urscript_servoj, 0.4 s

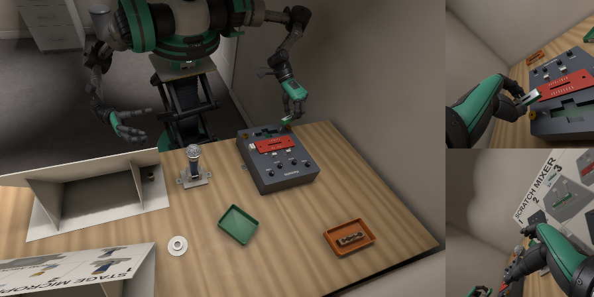R joints -37 26 32 128 142 -32 -3, 393 -299 212, 45 88 16, 89 -46 0, 96, tips 15 -12 123, 21 106 124, 4 106 125, -13 107 122, -28 104 102. L joints 89 72 -90 129 30 -65 77, 525 231 157, 27 4 -96, -96 -8 -28, 14, tips 16 -32 124, 24 -61 125, 7 -61 125, -10 -43 56, -22 -42 51. Torso joints 218. Base. Camera 978 -385 744, -54 37 -76, 48 87 8
servoj([-0.6453, 0.4574, 0.5651, 2.2288, 2.4701, -0.5588, -0.0580]) # right
rq_move(0) # right
set_thumb([0.015, -0.012, 0.123]) # right
set_index([0.021, 0.106, 0.124]) # right
set_middle([0.004, 0.106, 0.125]) # right
set_ring([-0.013, 0.107, 0.122]) # right
set_little([-0.028, 0.104, 0.102]) # right
servoj([1.5456, 1.2571, -1.5693, 2.2557, 0.5171, -1.1410, 1.3408]) # left
rq_move(217) # left
set_thumb([0.016, -0.032, 0.124]) # left
set_index([0.024, -0.061, 0.125]) # left
set_middle([0.007, -0.061, 0.125]) # left
set_ring([-0.010, -0.043, 0.056]) # left
set_little([-0.022, -0.042, 0.051]) # left
set_torso([0.218])
set_base([0.000, 0.000, 0.0000])

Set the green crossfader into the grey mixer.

servoj([-0.6468, 0.4567, 0.5669, 2.2312, 2.4706, -0.5592, -0.0578]) # right
servoj([1.5794, 0.9993, -1.5404, 2.0253, 0.9095, -1.1079, 1.0022]) # left
rq_move(254) # left
set_thumb([0.017, -0.052, 0.117]) # left
set_index([0.022, -0.051, 0.121]) # left
set_middle([0.006, -0.050, 0.120]) # left
set_ring([-0.010, -0.043, 0.055]) # left
set_little([-0.021, -0.041, 0.052]) # left
set_base([0.000, 0.000, 0.0003])
